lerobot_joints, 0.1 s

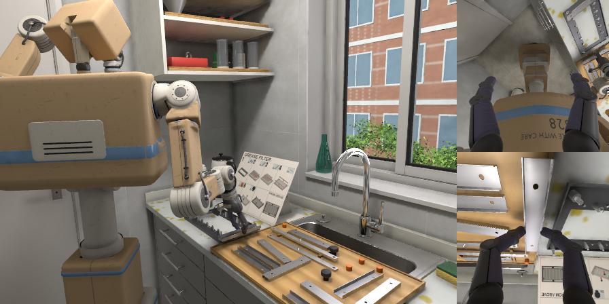R joints -28 2 17 122 14 -83 -61, 202 -442 61, 16 -25 -95, 83 56 0, 23, tips 0 -20 145, 0 20 146. L joints 148 -7 -103 88 -70 58 -81, 283 15 504, 0 0 -100, 0 -100 0, 126, tips 0 75 146, 0 -74 147. Torso joints 659. Base. Camera -894 -419 552, 99 1 -17, 0 -100 -4
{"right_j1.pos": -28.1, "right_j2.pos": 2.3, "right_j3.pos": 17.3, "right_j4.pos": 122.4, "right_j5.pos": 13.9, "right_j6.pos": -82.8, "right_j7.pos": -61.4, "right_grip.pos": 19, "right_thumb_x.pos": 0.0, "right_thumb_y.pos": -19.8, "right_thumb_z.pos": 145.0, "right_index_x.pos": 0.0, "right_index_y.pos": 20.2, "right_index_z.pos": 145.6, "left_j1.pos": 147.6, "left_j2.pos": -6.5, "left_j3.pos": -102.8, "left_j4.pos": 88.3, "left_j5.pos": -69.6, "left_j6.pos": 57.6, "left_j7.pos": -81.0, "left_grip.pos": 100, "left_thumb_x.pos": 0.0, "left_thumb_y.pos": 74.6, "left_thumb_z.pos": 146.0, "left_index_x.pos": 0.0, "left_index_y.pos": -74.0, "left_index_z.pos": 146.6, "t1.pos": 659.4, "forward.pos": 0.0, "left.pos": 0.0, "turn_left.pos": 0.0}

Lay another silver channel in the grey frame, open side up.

{"right_j1.pos": -22.0, "right_j2.pos": 14.0, "right_j3.pos": 3.9, "right_j4.pos": 120.0, "right_j5.pos": 15.6, "right_j6.pos": -89.1, "right_j7.pos": -47.1, "right_grip.pos": 7, "right_thumb_x.pos": 0.0, "right_thumb_y.pos": 2.4, "right_thumb_z.pos": 135.3, "right_index_x.pos": 0.0, "right_index_y.pos": -13.0, "right_index_z.pos": 129.0, "left_j1.pos": 147.6, "left_j2.pos": -6.5, "left_j3.pos": -102.9, "left_j4.pos": 88.3, "left_j5.pos": -69.6, "left_j6.pos": 57.6, "left_j7.pos": -81.1, "left_grip.pos": 100, "left_thumb_x.pos": 0.0, "left_thumb_y.pos": 74.6, "left_thumb_z.pos": 146.0, "left_index_x.pos": 0.0, "left_index_y.pos": -74.0, "left_index_z.pos": 146.6, "t1.pos": 659.4, "forward.pos": 0.0, "left.pos": 0.0, "turn_left.pos": 0.0}
